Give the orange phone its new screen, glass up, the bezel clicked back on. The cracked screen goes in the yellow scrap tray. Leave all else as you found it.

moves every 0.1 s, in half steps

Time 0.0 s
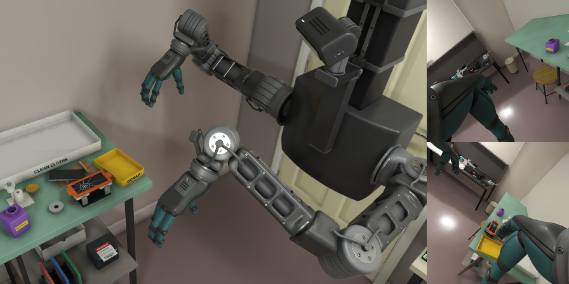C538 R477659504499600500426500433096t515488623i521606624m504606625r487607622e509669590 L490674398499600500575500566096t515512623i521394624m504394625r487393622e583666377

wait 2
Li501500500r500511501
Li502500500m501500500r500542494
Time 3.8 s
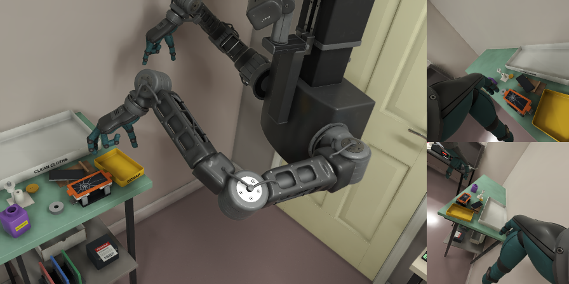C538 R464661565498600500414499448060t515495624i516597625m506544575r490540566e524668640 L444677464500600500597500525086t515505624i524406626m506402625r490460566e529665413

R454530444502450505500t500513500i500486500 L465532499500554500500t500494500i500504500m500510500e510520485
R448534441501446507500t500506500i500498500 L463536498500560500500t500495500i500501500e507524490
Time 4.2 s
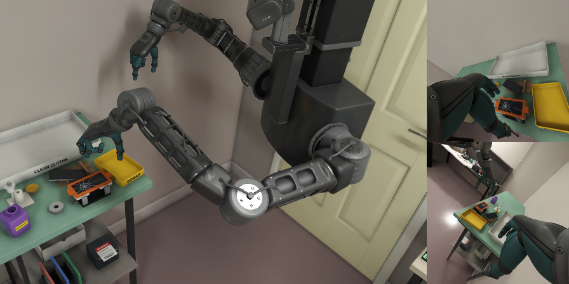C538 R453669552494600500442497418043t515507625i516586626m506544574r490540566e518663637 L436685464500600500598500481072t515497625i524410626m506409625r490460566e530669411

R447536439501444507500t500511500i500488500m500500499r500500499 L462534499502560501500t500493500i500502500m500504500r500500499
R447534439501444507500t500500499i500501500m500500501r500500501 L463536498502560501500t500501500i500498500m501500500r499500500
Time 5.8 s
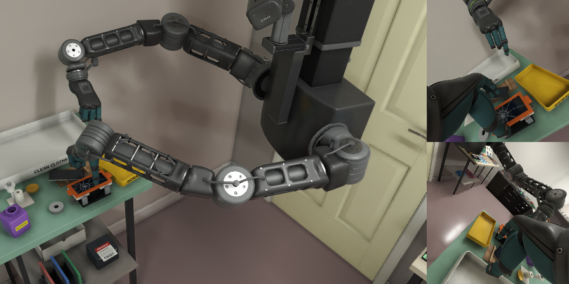C538 R416692509487598488567500426041t515508624i516585626m506544574r490540566e476640580 L424702464500600500567500426073t515497625i524409626m506409625r490460566e524672426

hold
hold
hold
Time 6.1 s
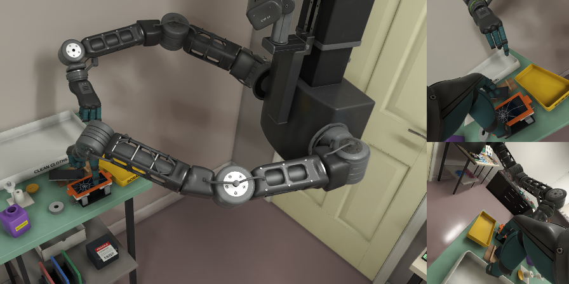C538 R416693509487598488567500426041t515508624i516585626m506544574r490540566e476641580 L424702464500600500567500426073t515497625i524409626m506409625r490460566e524672426

L499514502
L496530503e502502496
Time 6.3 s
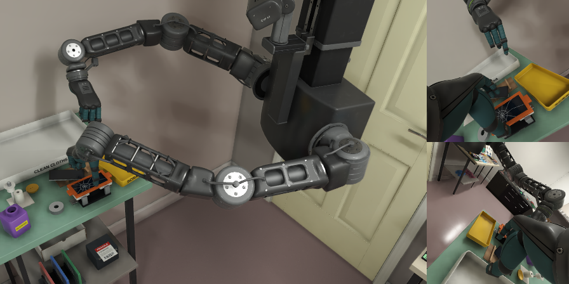C538 R416692509487598488567500426041t515508624i516585626m506544574r490540566e476640580 L424704464500600500567500426073t515497625i524409626m506409625r490460566e524673426

L496542503500502500500
L497542501
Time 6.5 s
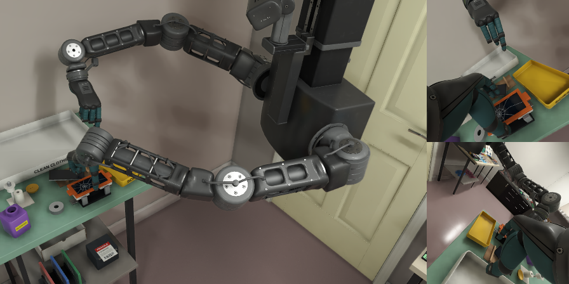C538 R416693509487598488567500426041t515508624i516585626m506544574r490540566e476641580 L424709464500600500566500425073t515497625i524409626m506409625r490460566e524673426

L501538503
L499526502
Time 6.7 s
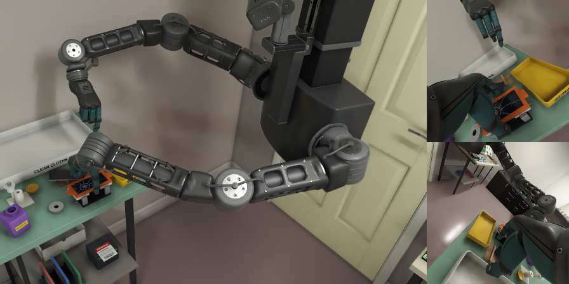C538 R416692509487598488567500426041t515508624i516585626m506544574r490540566e476641580 L424712464500600500566500425073t515497625i524409626m506409625r490460566e524675426

L498514499
hold
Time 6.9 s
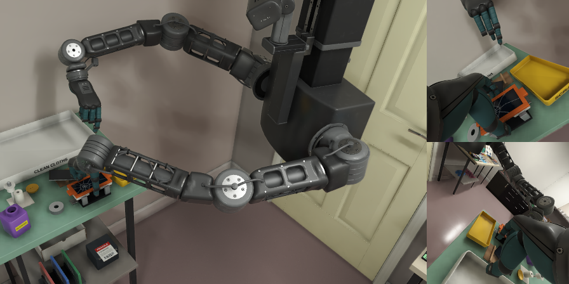C538 R416693509487598488567500426041t515508624i516585626m506544574r490540566e476641580 L424713464500600500566500425073t515497625i524409626m506409625r490460566e524676426

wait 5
L501500498
hold
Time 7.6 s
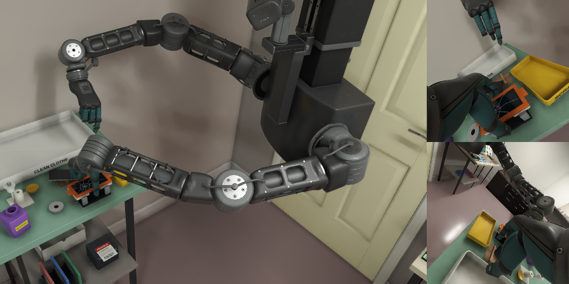C538 R416693509487598488567500426041t515508624i516585626m506544574r490540566e476641580 L424713464500600500566500425073t515497625i524409626m506409625r490460566e524676426

hold
hold
L501500503t500489500i500511500m500512500
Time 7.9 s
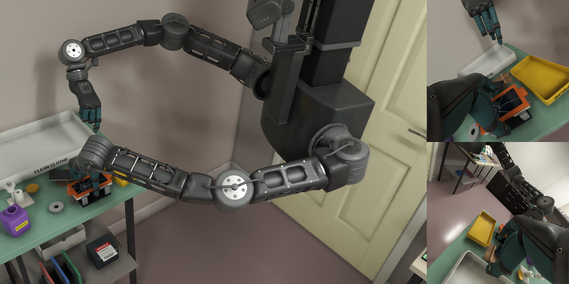C538 R416693509487598488567500426041t515508624i516585626m506544574r490540566e476641580 L424713464500600500566500425073t515497625i524409626m506409625r490460566e524676426

L502500505
Lt500490500i500511500m500512500
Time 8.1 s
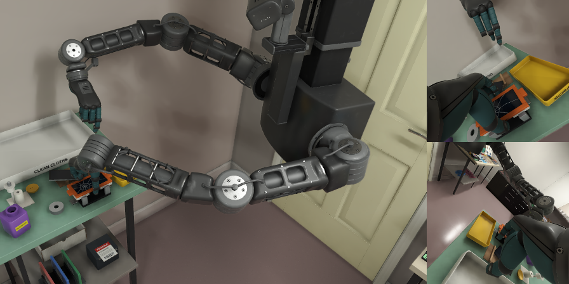C538 R416693509487598488567500426041t515508624i516585626m506544574r490540566e476641580 L424713465500600500566500425057t515490625i524418626m506419626r490460566e525676426

Lt500503500
L500494500t501495499m500503499r500500499
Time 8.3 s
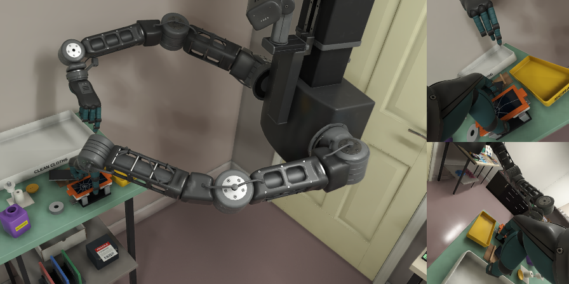C538 R416692509487598488567500426041t515508624i516585626m506544574r490540566e476641580 L424713465500600500566500425057t515492625i524420626m506420626r490460566e525676426

L500490500t501480498i499508499m500509498r500500497
L501486498t503465493i498515497m500515495
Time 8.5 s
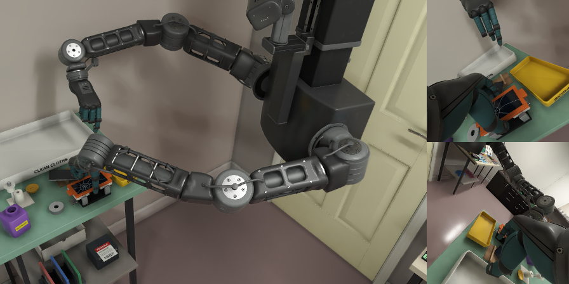C538 R416693509487598488567500426041t515508624i516585626m506544574r490540566e476641580 L424713465500600500566500425055t515489624i524419626m506419626r490460565e524676426

L500480500t503464492i498517497m500517495r500500497
L499476502t503463491i498521496m500521494r500500497
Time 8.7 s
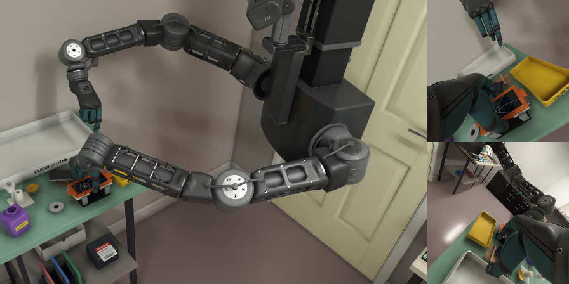C538 R416693509487598488567500426041t515508624i516585626m506544574r490540566e476641580 L424713464501600500566499425054t515487624i523419626m506419626r490460563e524676426

L497468501t503465491i499521496r500500497
L497462501t503466492i499519497m499519495r500500497
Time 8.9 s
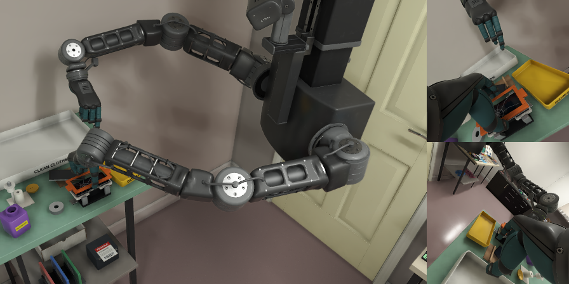C538 R416692509487598488567500426041t515508624i516585626m506544574r490540566e476641580 L424708464500600500566500425053t515488625i524420625m507420625r490460561e524674426

L500476500t502469493i499517497m499517495r500500497
L502486501t502472495i498515498m499515496
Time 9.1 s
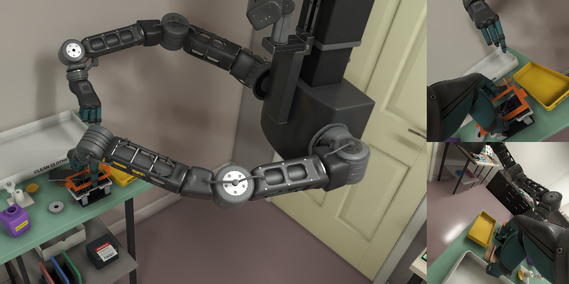C538 R416693509487598488567500426041t515508624i516585626m506544574r490540566e476641580 L424706465500600500566500425054t515489624i524420625m506420625r490460559e524673426

Lt502474496i499513499m500514497r500499498
Lt502476496m500513497r500499498
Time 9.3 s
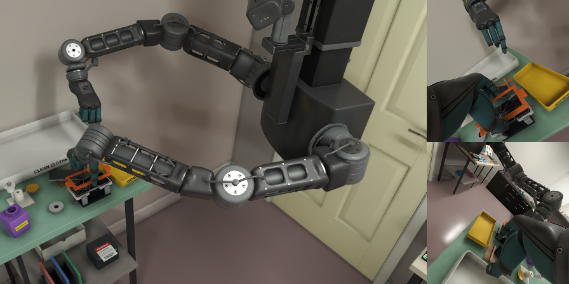C538 R416693509487598488567500426041t515508624i516585626m506544574r490540566e476641580 L424705465500600500566500425054t515489625i524420626m506420625r490459558e524673426

Lt502477496i499512498m500512497
Lt502478496r500499499
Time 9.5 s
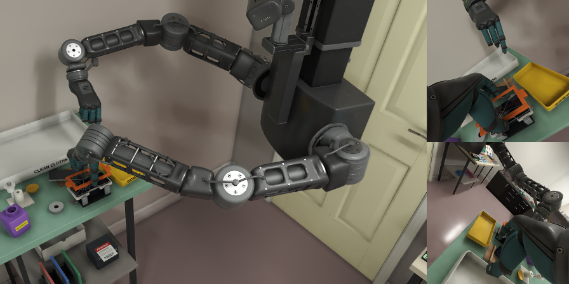C538 R416693509487598488567500426041t515508624i516585626m506544574r490540566e476641580 L424706465500600500566500425054t515489624i524420626m506420625r490459557e524673426

Lt502476496
Lt502472495i499513498m499514497r500499499 B500501504
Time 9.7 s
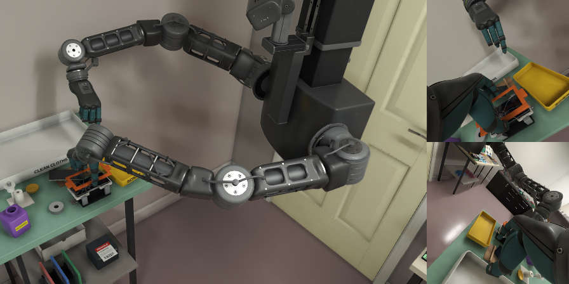C538 R416693509487598488567500426041t515508624i516585626m506544574r490540566e476641580 L424706464500600500566500425054t515489624i524420625m506420625r490458557e524673426

Lt502469494i499514498r500499499 B500501516
Li499515498m500515496r500499499 B500500532
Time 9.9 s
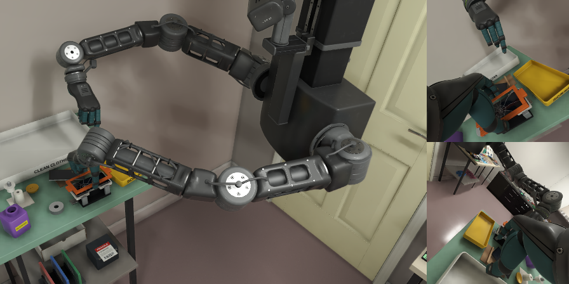C538 R416692504488598488569500428041t515508624i516585626m506544574r490540566e475641577 L426706459500600500569500427054t515489624i524420625m506420625r490458556e526673425

B500499547
Lt502470495 B500500559
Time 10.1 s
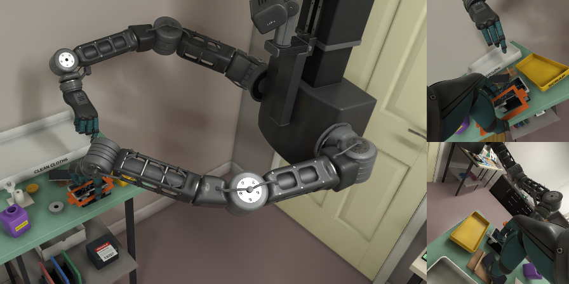C538 R417692490489598487575500434041t515508624i516585626m506544574r490540566e470641570 L430706447500600500574500433054t515489624i524420625m507420625r490457556e532673421

Lt502471495i498514498m499514497 B500500566
B500500568
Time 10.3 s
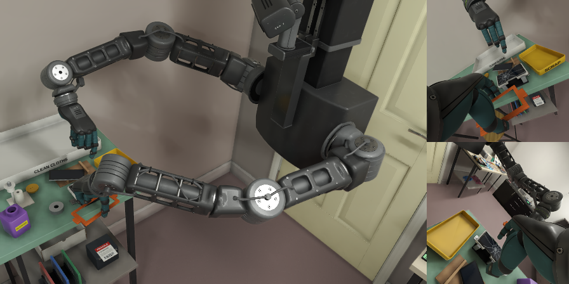C538 R420692473490598486581500442041t515508624i516585626m506544574r490540566e465641558 L438706431500600500581500441054t515489624i524421625m506420625r490457556e541673416

Lt502473495i499513498m499513497 B500500565
Lt502473496m500513497 B500500557
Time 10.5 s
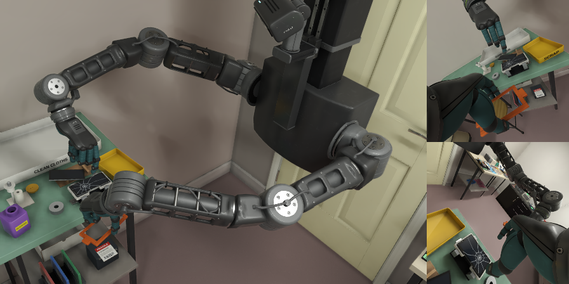C538 R424692457492598485587500450041t515508624i516585626m506544574r490540566e461641545 L446706417500600500586500449054t515489624i524420625m506420625r490457556e551673412

Lt501474496 B500500545
B500500531
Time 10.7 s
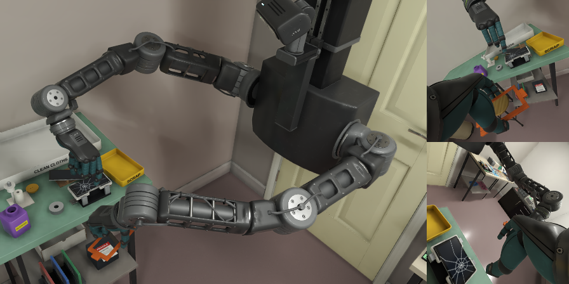C538 R428693446492599484590500455041t515508624i516585626m506544574r490540566e459641536 L452706408500600500589500455054t515489624i524421625m506420625r490457556e558673409

Li499512498 B500500515
hold
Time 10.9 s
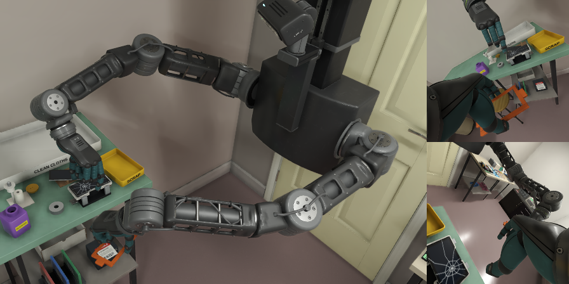C538 R429693444493598484590500457041t515508624i516585626m506544574r490540566e458641532 L454706406500600500590500456054t515489624i524421625m506420625r490457556e561673409

Lt502472495
hold
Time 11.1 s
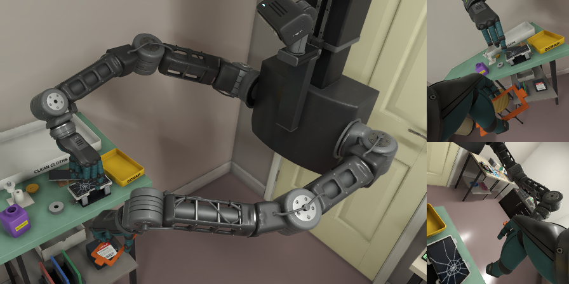C538 R429693445493598484590500457041t515508624i516585626m506544574r490540566e458641533 L454706407500600500590500456054t515489624i524421625m506420625r490457556e561673409

hold
R497504516500510500500 Lt502472495i498513498
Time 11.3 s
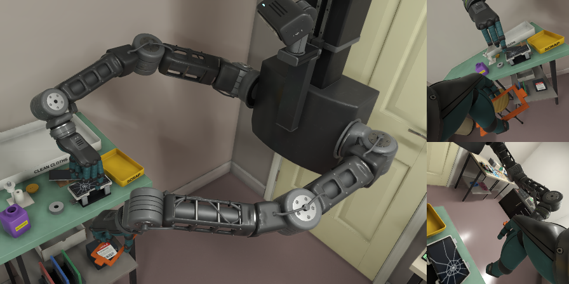C538 R429693445492598484590500456041t515508624i516585626m506544574r490540566e458641533 L454706406500600500590500456054t515489624i524421625m506420625r490457556e561673409

R491510536500520500500
R486518560500532500500
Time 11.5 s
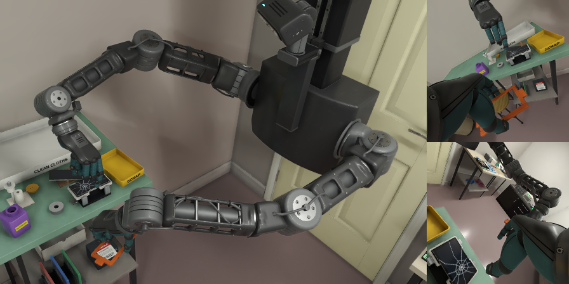C538 R428694450491598485585500448041t515508624i516585626m506544574r490540566e457640538 L454706406500600500590500456054t515489624i523421625m506420625r490457556e561673409

R485524573500542500500
R486536569500542500500
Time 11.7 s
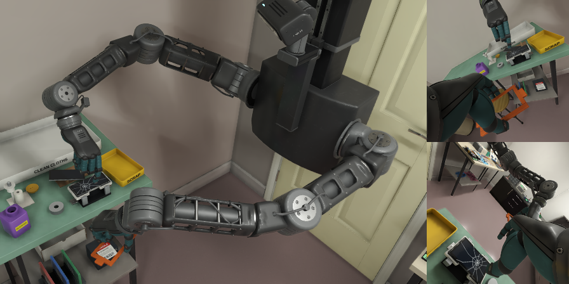C538 R426697458488598487575500434041t515508624i516585626m506544574r490540566e457640550 L454706406500600500590500456054t515489624i523420625m506420625r490457556e561673409

R489544555498534499500
R493544532498520499500
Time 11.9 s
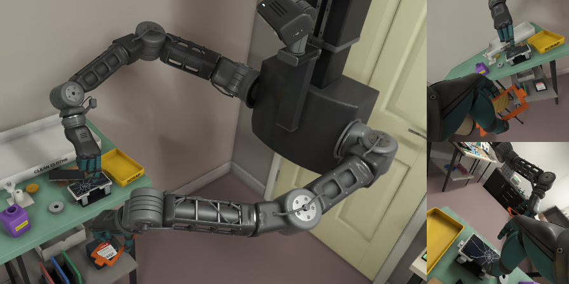C538 R425702463487598488567499426041t515508624i516585626m506544574r490540566e457642559 L454706406500600500590500456054t515489624i523420625m506420625r490457556e561673409

R497536514
R498520504
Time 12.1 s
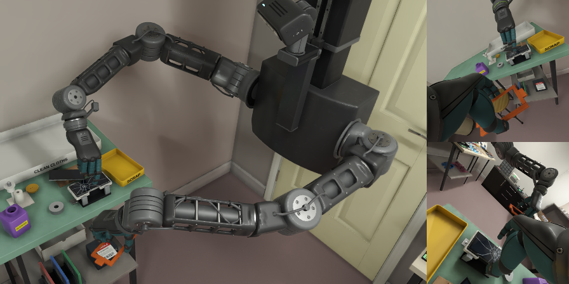C538 R425706464487598488566499425041t515508624i516585626m506544574r490540566e457643561 L454706406500600500590500456054t515489624i523420625m506420625r490457556e561673409

hold
R500500500
hold
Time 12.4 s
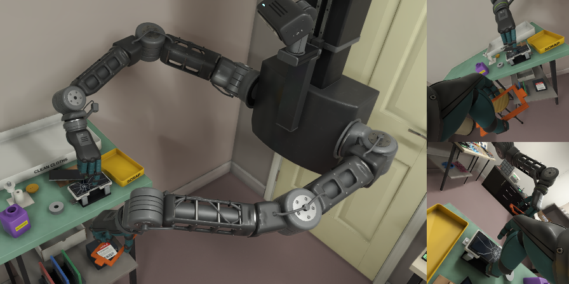C538 R424706464487598488566499425041t515508624i516585626m506544574r490540566e457643561 L454706406500600500590500456054t515489624i523420625m506420625r490457556e561673409

R501502498
R503518495
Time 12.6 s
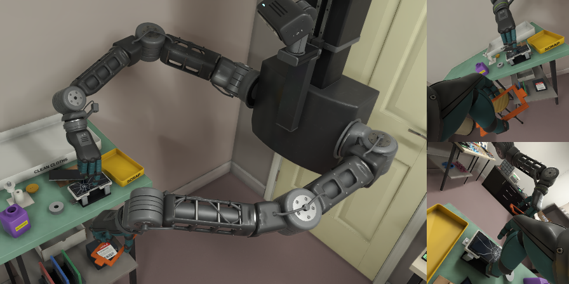C538 R424706464487598488566499425041t515508624i516585626m506544574r490540566e457643561 L454706406500600500590500456054t515489624i523420625m506420625r490457556e561673409

R505534489503498499500
R504538491
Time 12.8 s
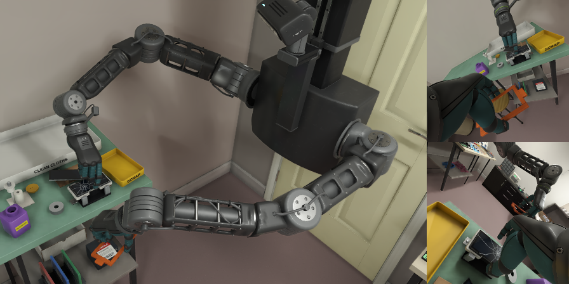C538 R425710463488599489567500426041t515508624i516585626m506544574r490540566e457644559 L454706406500600500590500456054t515489624i523420625m506420625r490457556e561673409

R501530494
R500518500
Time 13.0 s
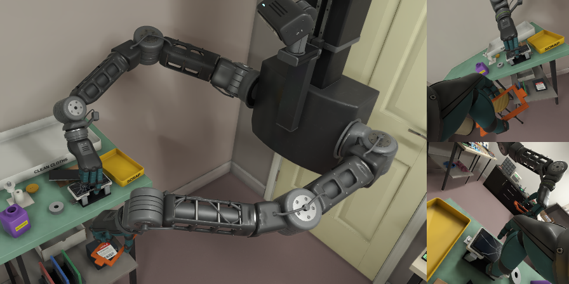C538 R425713462488599489567500426041t515508624i516585626m506544574r490540566e456645558 L454706406500600500590500456054t515489624i523420625m506420625r490457556e561673409

R500506500
hold
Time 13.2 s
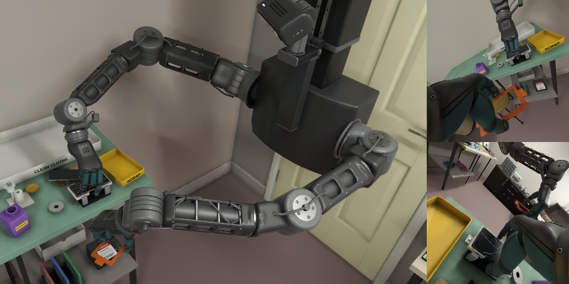C538 R425714462488599489567500426041t515508624i516585626m506544574r490540566e456646558 L454706406500600500590500456054t515489624i523420625m506420625r490457556e561673409

hold
Rt500512500i500490500
hold
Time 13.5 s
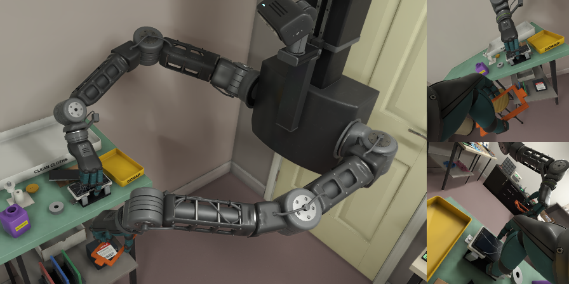C538 R425714462488599489567500426039t515510625i516584626m506544574r490540566e456646558 L454706406500600500590500456054t515489624i523420625m506420625r490457556e561673409

Rt500512500i500490500
Rt500501499i500499499r500500499
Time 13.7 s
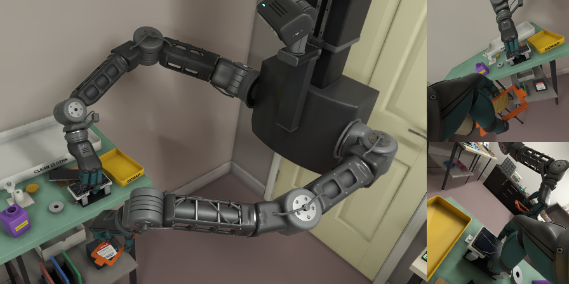C538 R425714463488599489567500426028t515517625i516576626m506544574r490540566e456646558 L454706406500600500590500456054t515489624i523420625m506420625r490457556e561673409

Rt500506499i500495499m500500498r500500498
Rt501513498i501489498m500500497r500500497
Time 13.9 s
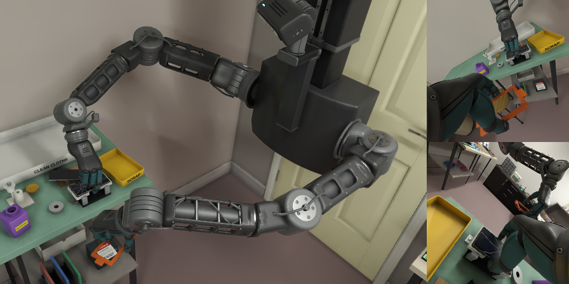C538 R425714462488599489567500426028t515517624i516575625m506544573r490540565e456646558 L454706406500600500590500456054t515489624i523420625m506420625r490457556e561673409

Rt501516497i501487497m500500497r500500497
Rt501519497i501485497m500500497r500500497
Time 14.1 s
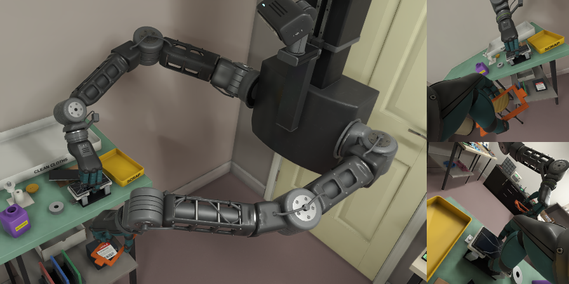C538 R425714462488599489567500426025t515519624i516573625m506544571r490540563e456646558 L454706406500600500590500456054t515489624i523420625m506420625r490457556e561673409

R501490498500502500500t501519497i501485497m500500497r500500497
R500476500t502518497m500500497r500500497
